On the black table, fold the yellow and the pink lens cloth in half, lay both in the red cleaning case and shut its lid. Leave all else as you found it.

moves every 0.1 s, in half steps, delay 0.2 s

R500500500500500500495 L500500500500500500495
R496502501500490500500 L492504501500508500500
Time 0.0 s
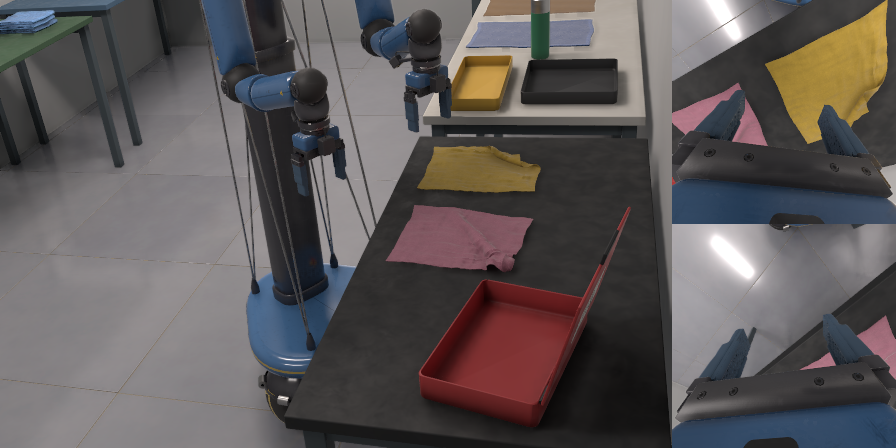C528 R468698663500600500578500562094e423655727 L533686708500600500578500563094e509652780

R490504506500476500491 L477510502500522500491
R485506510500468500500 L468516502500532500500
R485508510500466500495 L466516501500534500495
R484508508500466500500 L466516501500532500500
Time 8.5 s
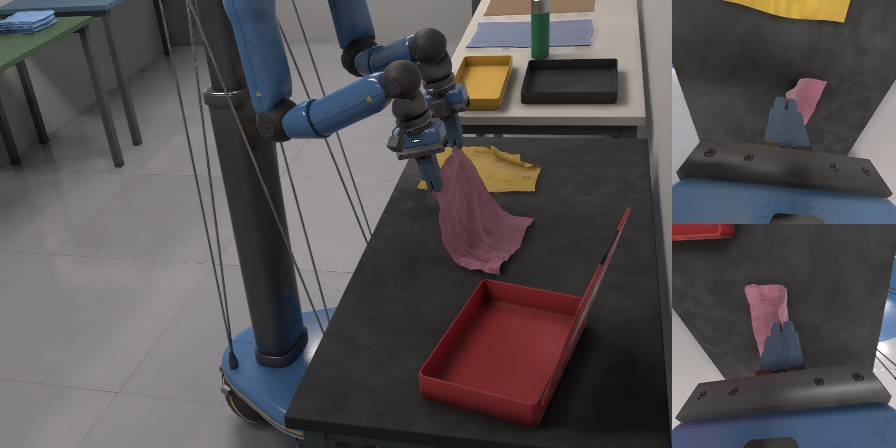C528 R531680618524597492409526532002e453655660 L548680668524597491591474469002e498651739

R547420484495500487500 L548420485495500487500
R540430486496500489500 L541432488496500489500
R529448491496500491500 L531448490498500490500
R516472496 L515470494
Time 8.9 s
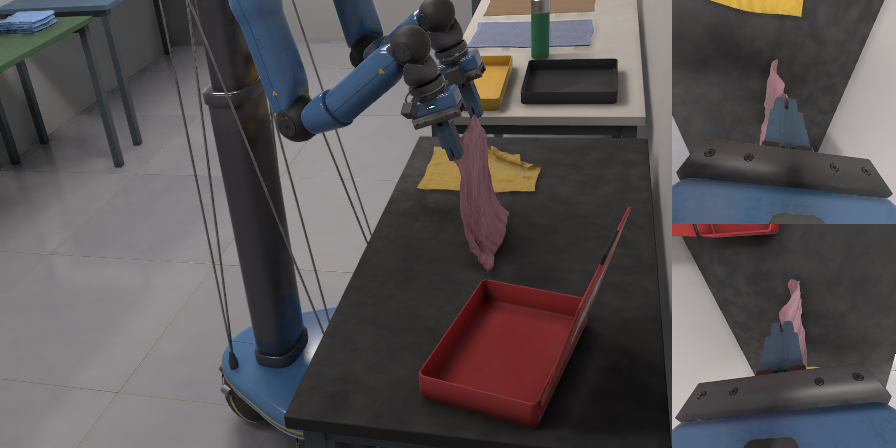C528 R541663615533594488411535531002e464653654 L558663665533594488589465469002e503647732

hold
hold
R496502501 L496502501
R481512507501498502500 L483512507499500503500
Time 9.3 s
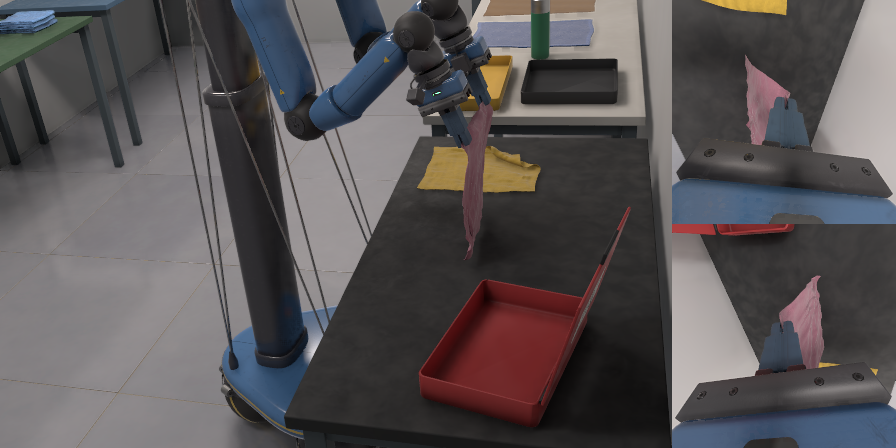C528 R543660614535593487412537530002e466652653 L560660664535593488588463469002e504646730

R466524511501500504500 L466524511500500504500
R456530515502500506500 L456530515502500506500
R453530516502500506500 L453530516502500506500
R455530516503500507500 L455532516503500507500
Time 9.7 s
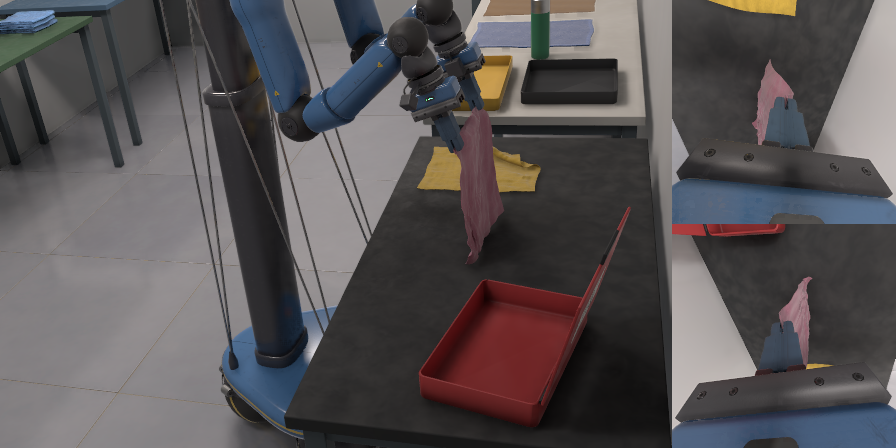C528 R537664617532594489411534531002e460654656 L554664666533594488589465469002e501648734

R456532515503500507500 L455532516503500507500
R458532514503500507500 L458530514503500507500
R462526513502500506500 L462528513502500506500
R477514507 L478516509501500504500
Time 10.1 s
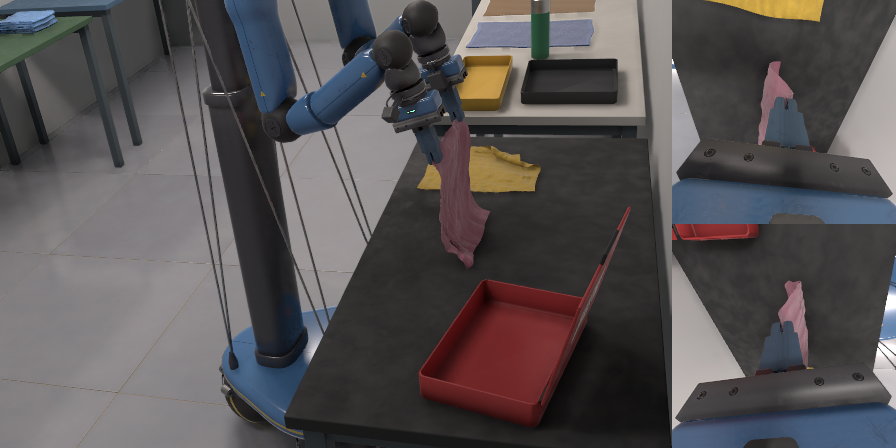C528 R527671620527596491410529531002e451655661 L544671669528596490590471469002e496651739

L493504503
R500500500
hold
hold
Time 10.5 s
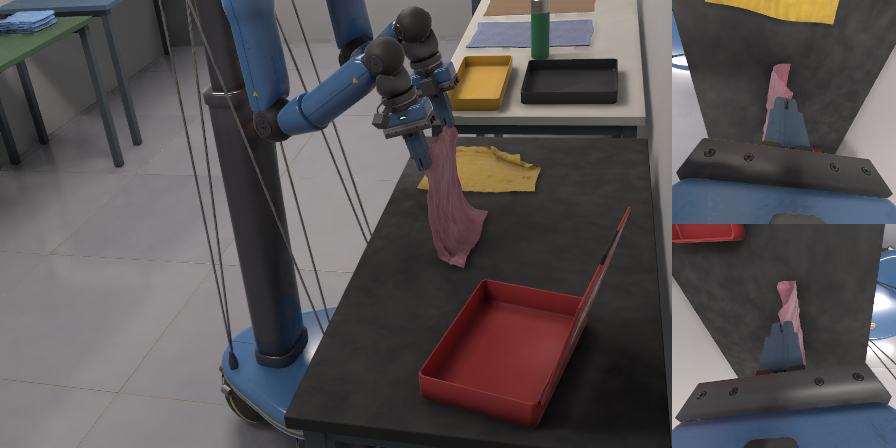C528 R524673621526596491409528531002e449655662 L541673671526596491591472469002e495651741

R500500500
hold
hold
hold
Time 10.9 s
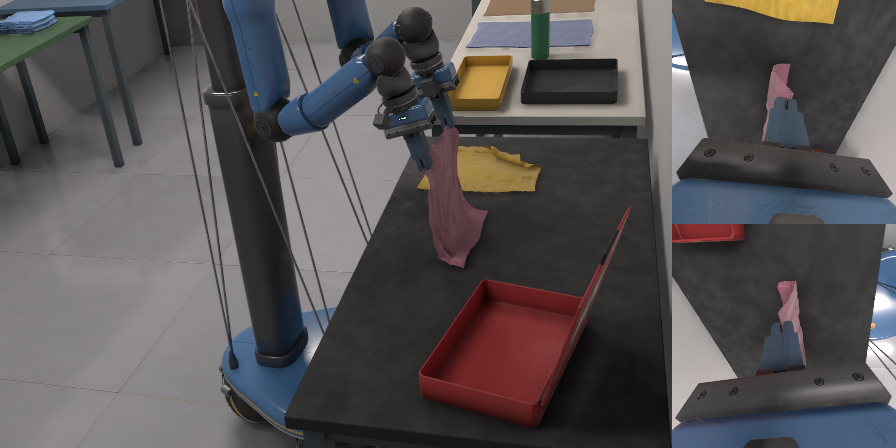C528 R524673621526596491409528531002e449655662 L541673670526596491591472469002e495651741

hold
hold
hold
hold
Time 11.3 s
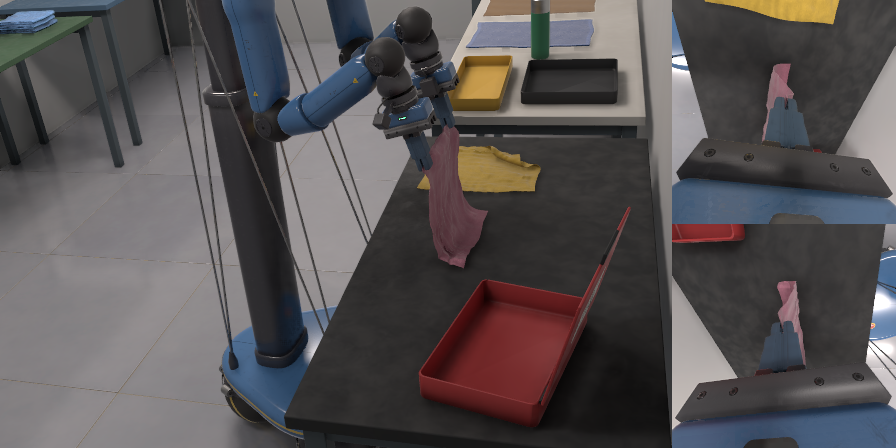C528 R524673621526596491409528531002e449655662 L541673670526596491591472469002e495651741

hold
hold
hold
hold
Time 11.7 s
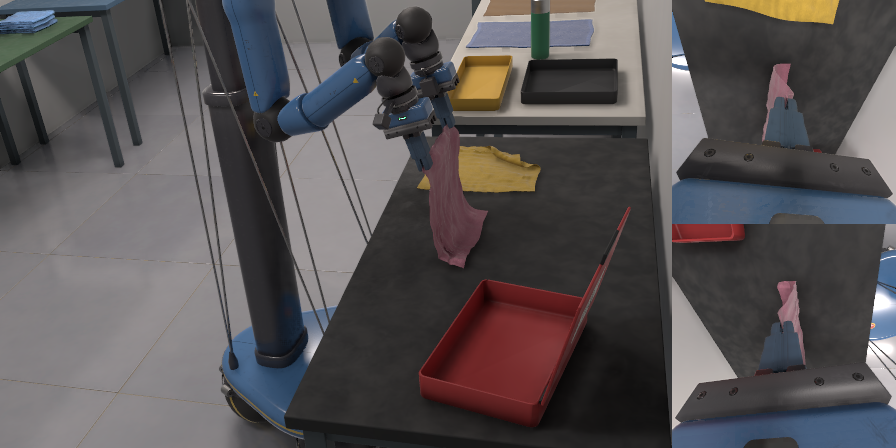C528 R524673621526596491409528531002e449655662 L541673670526596491591472469002e495651741

hold
R498526501502500506500 L500526500502500506500
R497554499503502514500 L500554500505500513500
R497574499505502519500 L501574497505502517500
R497586499508502520500 L500588496506502521500
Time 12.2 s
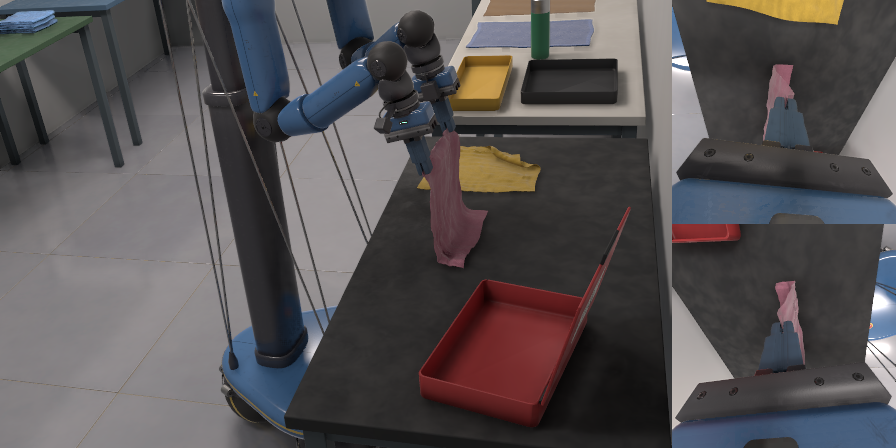C528 R524679621521597492408523532002e449655662 L541679671522597493592477468002e496651741

R499594498509502522500 L503594497507502523500
R501594497507502523500 L505592496507502523500
R509590494507502523500 L511590496508502525500
R516588492510502524500 L517588493510502524500
